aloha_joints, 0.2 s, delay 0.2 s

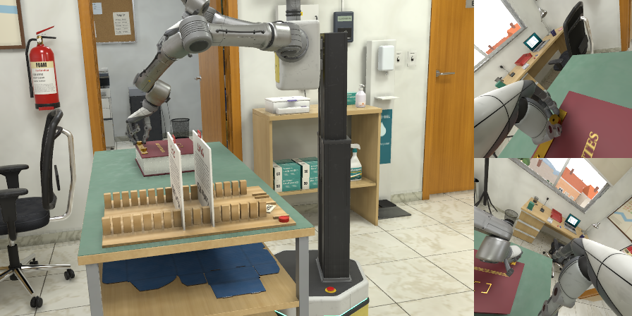R joints 102 32 -61 96 -110 99 -99, 558 76 1283, 0 0 -100, 100 0 0, 104, tips 9 -10 133, 25 112 135, 7 113 135, -11 113 131. L joints 86 53 -108 84 -116 30 -121, 703 207 947, 0 0 -100, -98 21 1, 18, tips 16 -34 134, 26 -67 135, 7 -69 135, -11 -46 60. Torso joints 825. Base. Camera 211 2231 1333, 5 -97 -23, -100 -4 -3
[1.499, 0.928, -1.877, 1.461, -2.018, 0.525, -2.113, 0.18, 0.016, -0.034, 0.134, 0.026, -0.067, 0.135, 0.007, -0.069, 0.135, -0.011, -0.046, 0.060, 1.779, 0.555, -1.065, 1.673, -1.928, 1.734, -1.720, 1.00, 0.009, -0.010, 0.133, 0.025, 0.112, 0.135, 0.007, 0.113, 0.135, -0.011, 0.113, 0.131, 0.825, 0.000, 0.000, 0.000]

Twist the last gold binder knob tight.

[1.497, 0.931, -1.875, 1.455, -2.010, 0.519, -2.116, 0.23, 0.016, -0.030, 0.134, 0.026, -0.071, 0.135, 0.007, -0.072, 0.135, -0.011, -0.045, 0.061, 1.780, 0.554, -1.066, 1.673, -1.929, 1.734, -1.719, 1.00, 0.009, -0.010, 0.133, 0.025, 0.112, 0.135, 0.007, 0.113, 0.135, -0.011, 0.113, 0.131, 0.825, 0.000, 0.000, 0.000]
